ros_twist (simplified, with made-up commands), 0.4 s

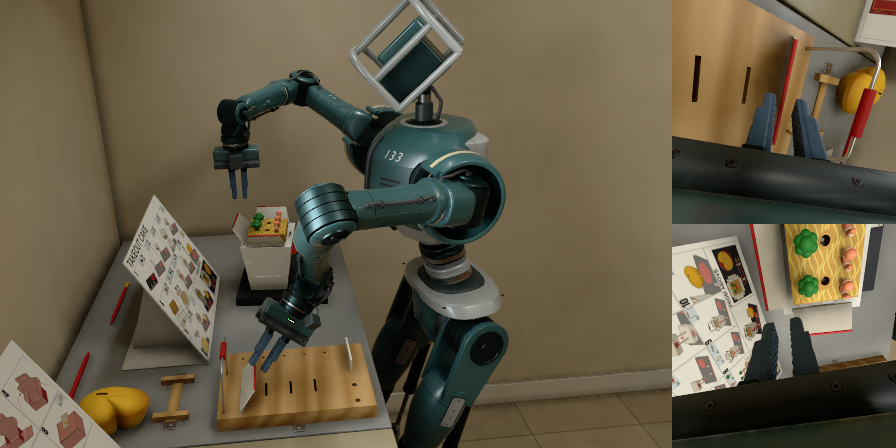R 398 -297 291, 0 0 -100, -98 19 0, 14. L 443 158 88, 63 20 -75, 78 -15 61, 18. Base. Camera 590 1243 836, -26 -89 -38, -96 29 -2

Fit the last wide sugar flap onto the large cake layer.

right_twist: {linear: {x: 0.000, y: 0.000, z: 0.000}, angular: {x: 0.00, y: 0.00, z: 0.00}}
right_gripper: {position: 0.014}
left_twist: {linear: {x: 0.039, y: 0.004, z: -0.051}, angular: {x: 0.00, y: 0.00, z: 0.02}}
left_gripper: {position: 0.018}
cmd_vel: {linear: {x: 0.000, y: 0.000}, angular: {z: 0.000}}
